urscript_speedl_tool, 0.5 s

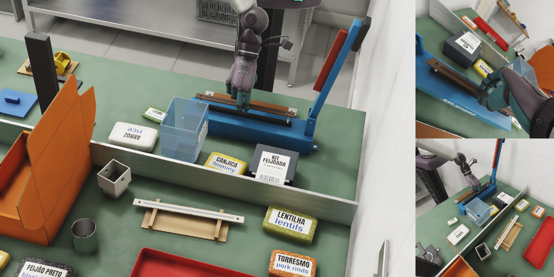R 146 1121 1254, 0 100 0, -27 0 -96, 15, tips 15 31 124, 24 61 125, 7 61 125, -11 43 56, -22 42 51. Base. Camera 2055, 3 71 70, 100 -4 0

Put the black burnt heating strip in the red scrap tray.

speedl(in_tool([0.010, 0.056, -0.160, -0.33, 0.00, 0.00]), a=5)
rq_move(253)
set_thumb([0.000, 0.000, 0.000])
set_index([0.000, 0.000, 0.000])
set_middle([0.000, 0.000, 0.000])
set_ring([0.000, 0.000, 0.000])
set_little([0.000, 0.000, 0.000])
set_base([0.000, 0.000, 0.000])
